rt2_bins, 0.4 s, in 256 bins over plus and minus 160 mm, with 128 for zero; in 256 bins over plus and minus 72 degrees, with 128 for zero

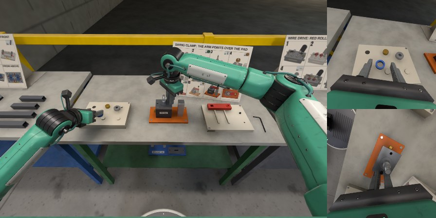R 620 -31 927, 0 0 -100, 82 57 0, 13. L 578 327 897, 79 -13 -60, -16 -99 0, 54. Base. Head 0 46. Camera 135 1 1374, 69 0 -72, 0 -100 0

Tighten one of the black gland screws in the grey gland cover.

0 128 128 128 128 128 212 226 128 128 128 128 128 128 131 128 128 128 128 128
